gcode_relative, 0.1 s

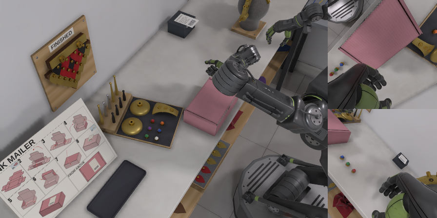R 424 -241 135, 7 5 -100, 86 50 8, 42, tips 15 19 124, 21 75 125, 4 75 125, -12 76 122, -27 77 109. L 504 169 195, 96 15 -24, 23 11 97, 29, tips 15 -25 124, 21 -69 125, 4 -69 125, -13 -69 122, -27 -71 109. Base. Camera -156 1077 1262, 45 -44 -77, -70 -72 0

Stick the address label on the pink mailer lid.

T1 G91 G1 X0.3 Y-0.8 Z-0.3 A0.0 B0.0 C0.0 S42.2
T2 G91 G1 X0.2 Y-0.8 Z0.1 A0.0 B0.0 C0.0 S28.8
M100 (base) 8.1 -26.1 -1.8
